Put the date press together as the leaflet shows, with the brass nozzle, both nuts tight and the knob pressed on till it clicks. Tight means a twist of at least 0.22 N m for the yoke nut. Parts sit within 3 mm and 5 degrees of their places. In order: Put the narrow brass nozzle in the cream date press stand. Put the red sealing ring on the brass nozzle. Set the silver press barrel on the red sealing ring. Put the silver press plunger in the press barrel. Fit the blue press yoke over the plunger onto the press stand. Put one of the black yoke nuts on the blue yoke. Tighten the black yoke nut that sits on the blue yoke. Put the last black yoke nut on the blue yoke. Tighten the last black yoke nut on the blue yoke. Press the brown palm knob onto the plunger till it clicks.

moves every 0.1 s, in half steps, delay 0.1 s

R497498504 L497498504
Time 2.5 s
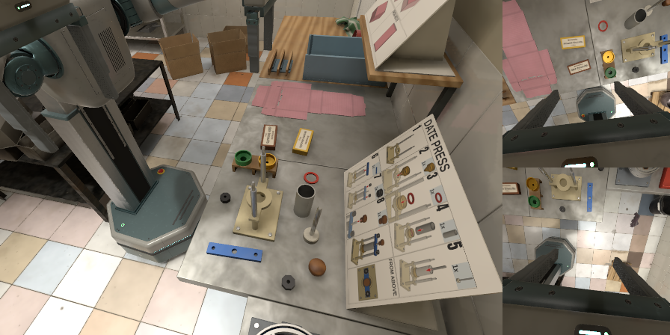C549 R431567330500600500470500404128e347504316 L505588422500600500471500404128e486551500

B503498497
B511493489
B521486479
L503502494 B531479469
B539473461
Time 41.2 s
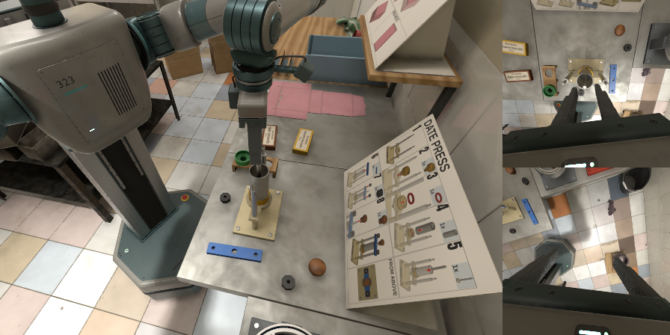C549 R412567258500600500439500421128e328504274 L498605346500600500494500400040e529545425

L426528436500506500508
L434562429
L444586428500506500500
L460604431498504501500
L469612435498504501500
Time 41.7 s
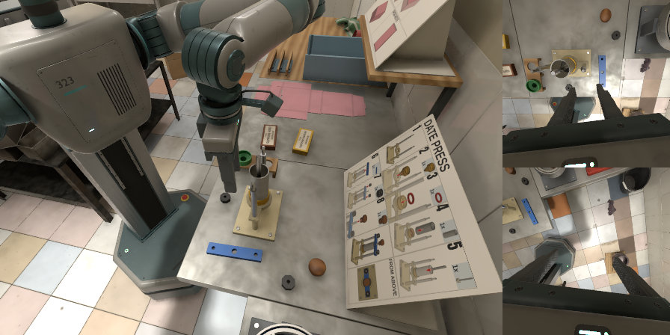C549 R412567258500600500439500421128e328504274 L486615333500600501490501400048e526547410

L481618440498504501500e488572433
L488620445498506501500e488574441
L496624452e489578451
L502626458497506499500e489578460
L506624469
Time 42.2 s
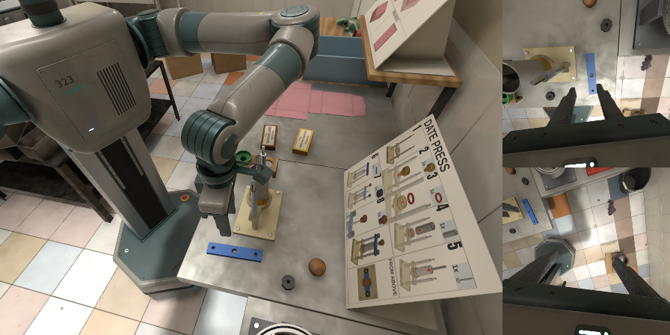C549 R412567258500600500439500421128e328504274 L483643320500600501487501401048e523565394

L506618478497506499500
L505598488
L503572496498504501500
L503542501
L499518503500502500500
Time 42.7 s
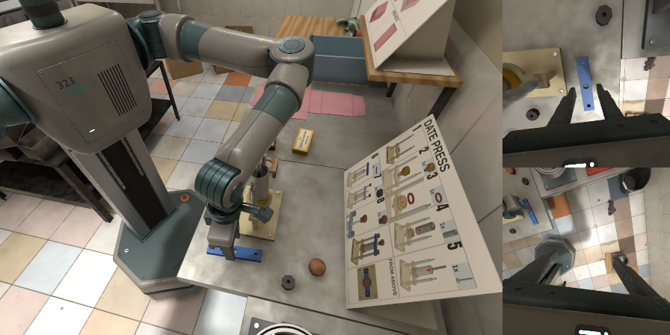C549 R412567258500600500439500421128e328505274 L484661317499600500484500401048e522576391

hold
hold
hold
L501512502499500498500
L502524504
L502534504
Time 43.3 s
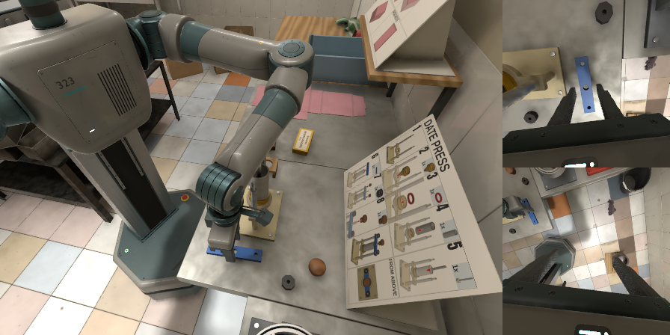C549 R412567258500600500439500421128e328505274 L484664317500600500483500401048e521578391

L500532504
L499522503
hold
hold
L499500503
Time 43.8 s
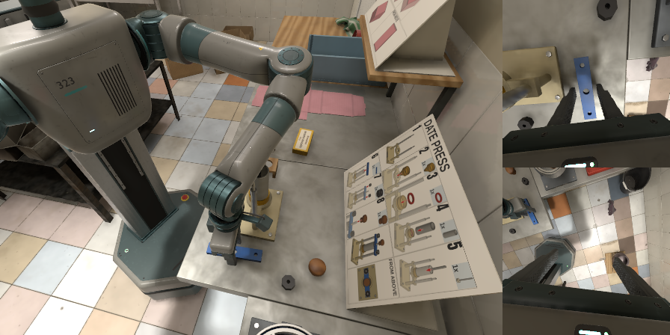C549 R412567258500600500439500421128e328505274 L484669317500600500483500401048e521581391

L499498503498500501472
hold
hold
hold
hold
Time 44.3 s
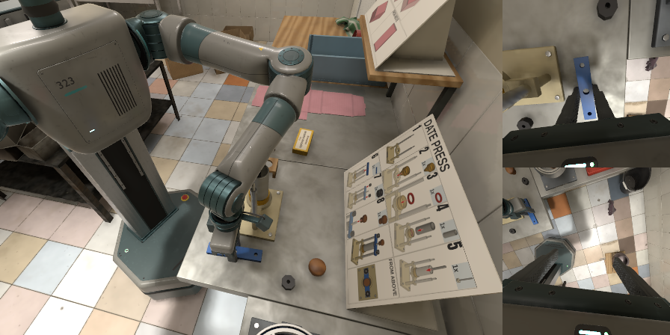C549 R412567258500600500439500421128e328505274 L484669317500600500483500401030e521581391

hold
L501482502500496500500
L501462502500488500500
L503436501500476500500
L504418503500466500500
L508404502500458500500
L512396500500456500500
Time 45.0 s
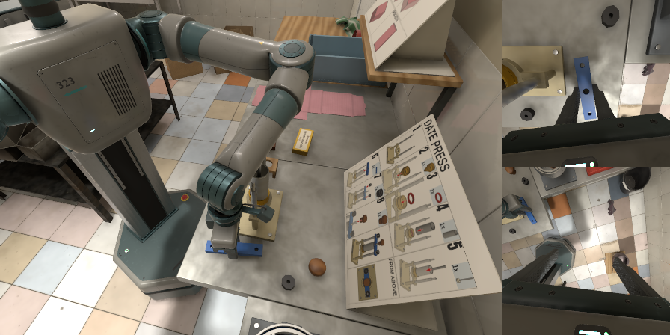C549 R412567258500600500439500421128e328505274 L485661317500600500494500400030e522576392

L519394501500454500500
L524394498500454500500
L530396500500454500500e499438510
L534396500500454500500e497436511
L538396502500454500500
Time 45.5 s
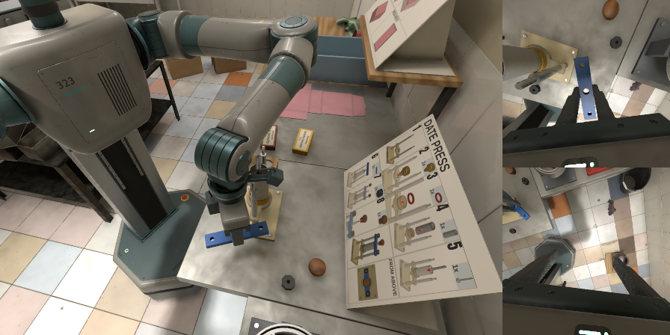C549 R412567258500600500439500421128e328504274 L489638316500600500530500405030e522561395

L537398509500454500500
L536398516500454500500
L535400526500454500500
L531404540500454500500
L528410555500454500500
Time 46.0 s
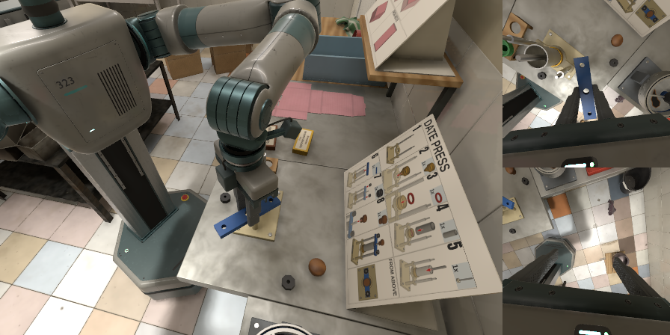C549 R412567258500600500439500421128e328504274 L497618318500600500559500419030e523549401

L523422570500454500500
L519434583502454499500
L511452594502454499500e516462583
L508468601502454499500e516470587
L503488597500454500500e515480585
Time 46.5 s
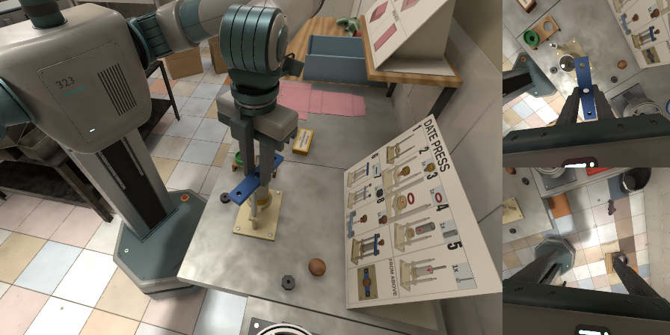C549 R412567258500600500439500421128e328504274 L501604333501600500582499443030e526540417

L500504587501454502500
L499516564501454502500
L498520542501456502500
L498516522500468500500
hold
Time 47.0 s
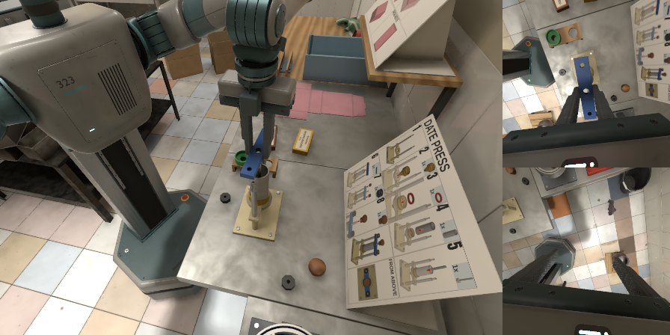C549 R412567258500600500439500421128e328505274 L501605347500600500595500470030e528539428

L497500504500494500500
L499498503
hold
hold
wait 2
L499502503
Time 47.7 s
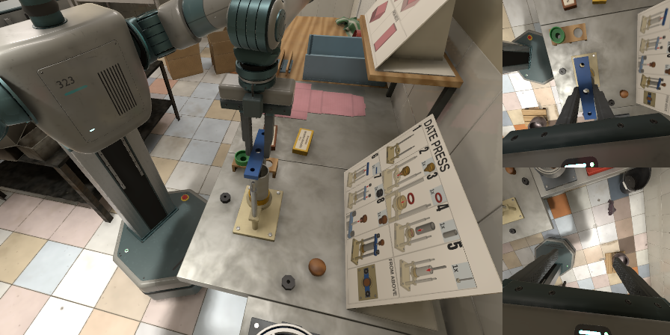C549 R412567258500600500439500421128e328504274 L502606348500600500597500477030e528540429

L497506504
L497510504
L499510503
L499512503
L499512503
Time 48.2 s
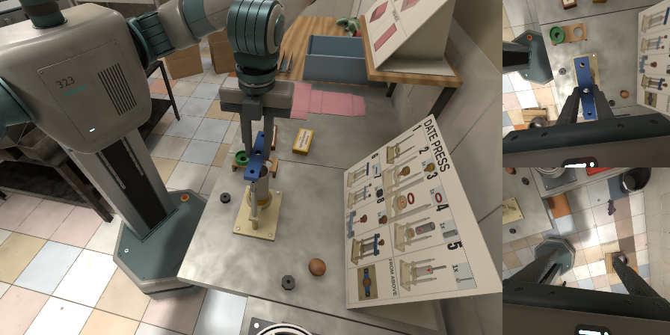C549 R412567258500600500439500421128e328504274 L501609348500600500597500477030e528541428

L499512503
L499510503
L499510503
L499512503
L499512503
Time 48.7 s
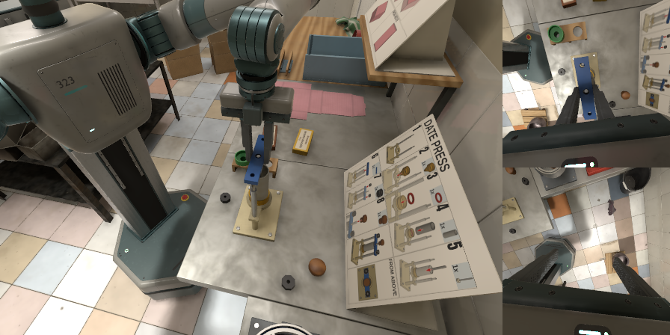C549 R412567258500600500439500421128e328504274 L501611348500600500597500477030e529542428

L499512503
L499510503
L499510503
L499512503
L499512503
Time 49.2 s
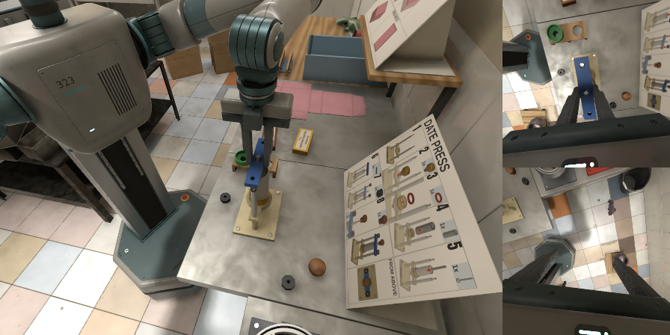C549 R412567258500600500439500421128e328504274 L501614348500600500597500477030e529544428

L499512503
L499510503
L499510503
L499510503
L499512503
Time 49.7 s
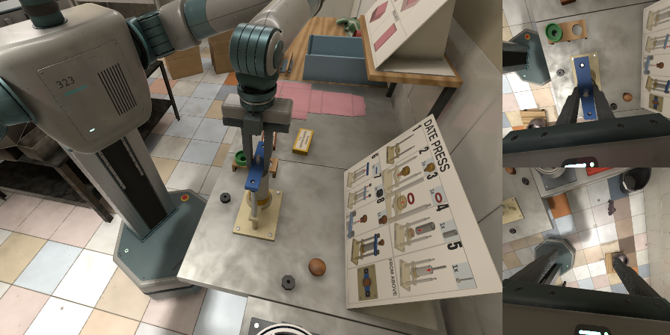C549 R412567258500600500439500421128e328504274 L501617348500600500597500477030e530546428

L499512503
L499512503
L499510503
L499510503
L499510503
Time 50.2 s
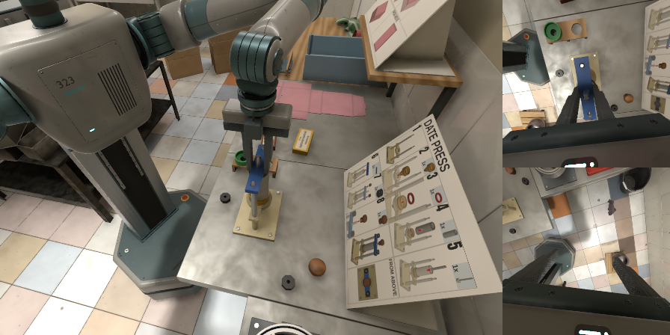C549 R412567258500600500439500421128e328504274 L502620348500600500597500477030e530547428

hold
hold
L499500503
hold
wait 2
L499500503500500500518
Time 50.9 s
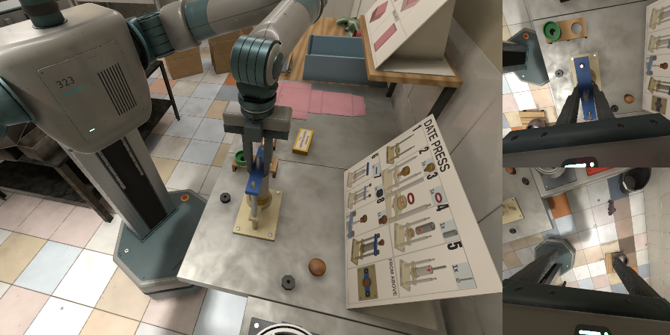C549 R412567258500600500439500421128e328504274 L502621348500600500597500477030e530548428

hold
hold
hold
L499494503
L499476503e496484502
L499452503e493472504
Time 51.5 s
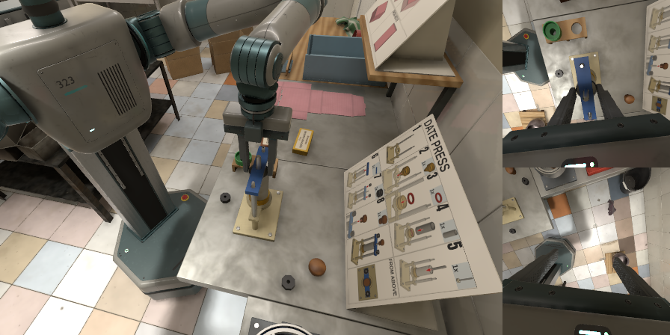C549 R412567258500600500439500421128e328504274 L502620348500600500597500477048e530547428

L499428503e489460504
L500414500500496500500e485454502
L507422480500484500500e484460484
L517444456500472500500
L531480424500464500500
